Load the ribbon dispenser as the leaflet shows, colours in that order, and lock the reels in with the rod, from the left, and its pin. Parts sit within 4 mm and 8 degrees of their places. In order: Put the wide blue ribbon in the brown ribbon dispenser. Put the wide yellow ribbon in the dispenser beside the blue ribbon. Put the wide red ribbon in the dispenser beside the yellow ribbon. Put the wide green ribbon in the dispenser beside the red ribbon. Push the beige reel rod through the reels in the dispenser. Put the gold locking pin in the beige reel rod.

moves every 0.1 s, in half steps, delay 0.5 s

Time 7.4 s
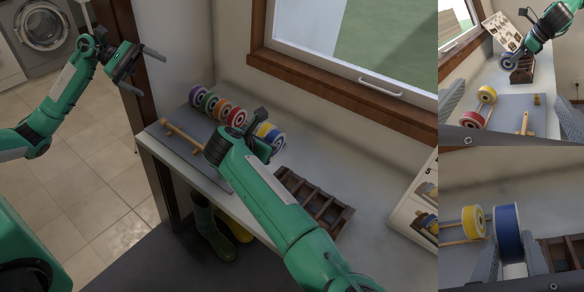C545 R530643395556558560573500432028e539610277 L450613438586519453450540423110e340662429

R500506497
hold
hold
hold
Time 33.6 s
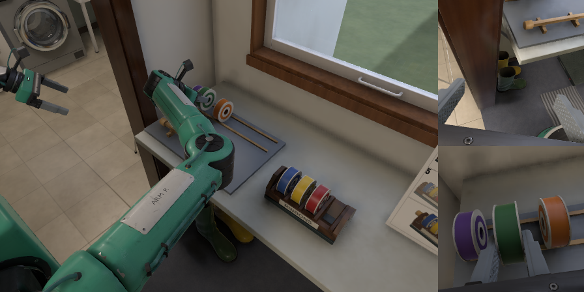C545 R476654470552564556573500432028e492609356 L376637445569569524534500406110e273654396

R571492418499500501500
R571494418
R571494418499500501500
R573494416497500503500
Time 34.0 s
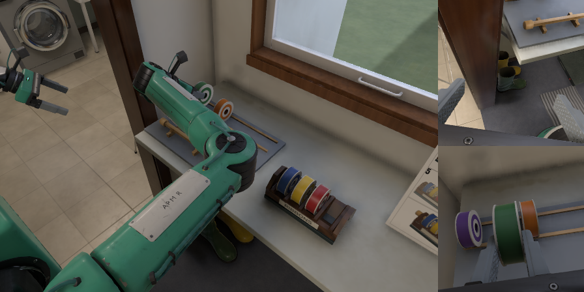C545 R479643455552565556573500431028e507604346 L376637445569569524533500406110e273654396

R573492416
R573492416e548494412
R573494416e544490408
R571494418499500501500
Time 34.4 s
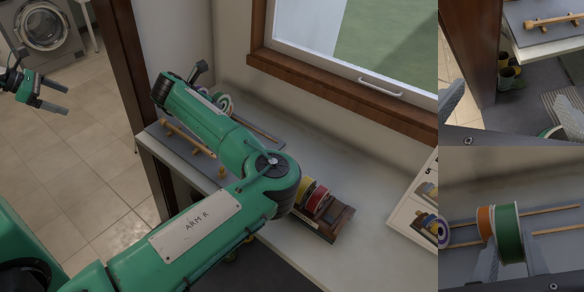C545 R494642438552565555573500432028e522604329 L376637445569569524534500406110e273654395

R571492418
R571492418
R571492418499500501500e521496401
R571494418e516492400
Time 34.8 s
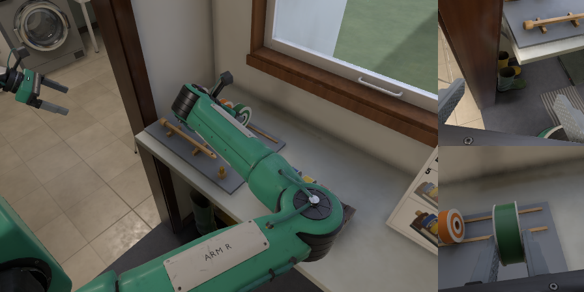C545 R509641421551566555573500432028e533603309 L377637445569569524533500406110e273654395

R570492416e510488400
R570492416499502501500
R570492419
R570494419499500501500
